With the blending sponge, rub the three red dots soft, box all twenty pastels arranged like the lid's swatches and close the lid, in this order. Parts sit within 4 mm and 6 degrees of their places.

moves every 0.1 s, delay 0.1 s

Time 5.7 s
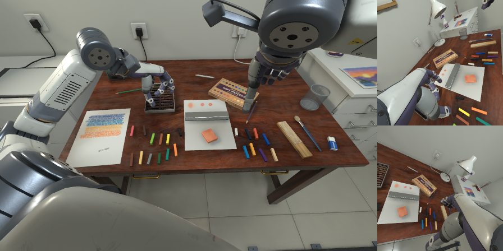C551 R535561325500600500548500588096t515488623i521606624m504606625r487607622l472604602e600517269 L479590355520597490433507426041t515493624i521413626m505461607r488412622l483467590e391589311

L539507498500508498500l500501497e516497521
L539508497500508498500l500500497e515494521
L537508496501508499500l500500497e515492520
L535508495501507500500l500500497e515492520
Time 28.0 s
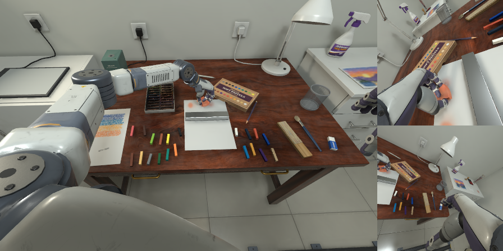C551 R582560300500600500548500588096t515488623i521606624m504606625r487607622l472604602e631531223 L517639402500600500410500457019t515475625i521431626m505452622r488431622l483468572e432573344

L494501498
L488501496e488496498
L483502495e484495497
L481502494
L480502494
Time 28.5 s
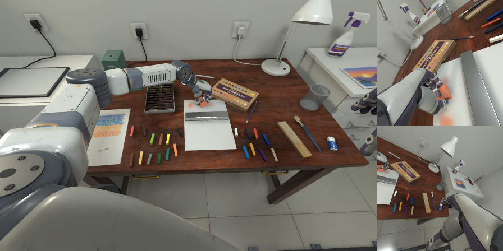C551 R582561300500600500548500588096t515488623i521606624m504606625r487607622l472604602e631531223 L513639400500600500410500457020t515475625i521430626m505451622r488431622l483468572e427572343

L480502494
L481502494
L484502495
L487502502
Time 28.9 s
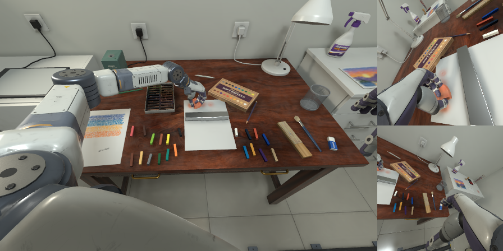C551 R582561300500600500548500588096t515488623i521606624m504606625r487607622l472604602e631531223 L506639398500600501410501457020t515475625i521430626m505451622r488431622l483468572e421571341

L490502508
L489502507
L490502499
L492502490
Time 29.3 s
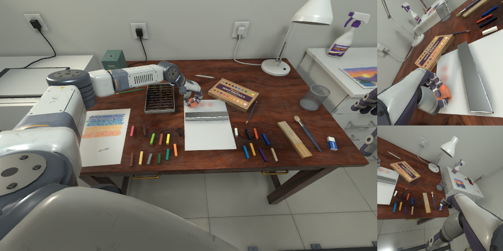C551 R582561300500600500548500588096t515488623i521606624m504606625r487607622l472604602e631531223 L501639400500600500410500457020t515475625i521430626m505451622r488431622l483468572e418571340

L497502484
L503502486
L509502491
L510502501
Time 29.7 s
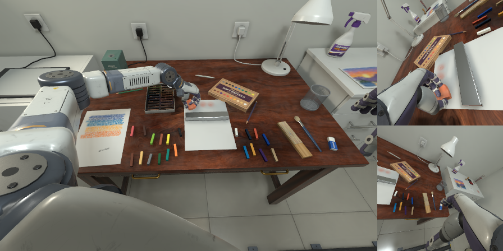C551 R582561300500600500548500588096t515488623i521606624m504606625r487607622l472604602e631531223 L501639396500600501410500457019t515475625i521430626m505451622r488431622l483468572e416571339

L508502509
L503501514
L497501514
L492501507
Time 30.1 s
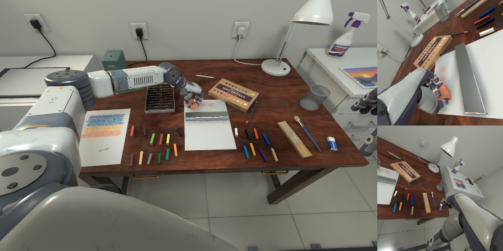C551 R582561300500600500548500588096t515488623i521606624m504606625r487607622l472604602e631531223 L503639399500600500410500457019t515475625i521431626m505452621r488431622l483468572e419572340

L490501499
L493501490
L497502485e490495497
L504502486
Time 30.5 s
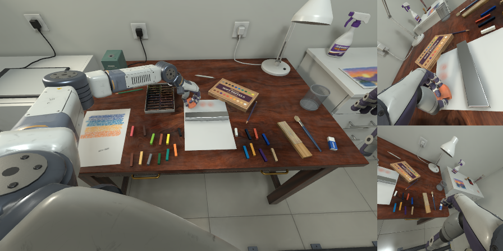C551 R582561300500600500548500588096t515488623i521606624m504606625r487607622l472604602e631531223 L500639399500600500410500457020t515475625i521430626m505451622r488431622l483468572e417571339

L508502491
L510502501
L508501509
L504501514
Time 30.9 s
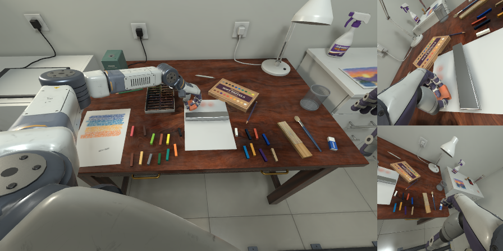C551 R582561300500600500548500588096t515488623i521606624m504606625r487607622l472604602e631531223 L502639396500600500410500457019t515475625i521431626m505452622r488431622l483468572e417570339

L497501514
L492501507
L490501499
L493501490
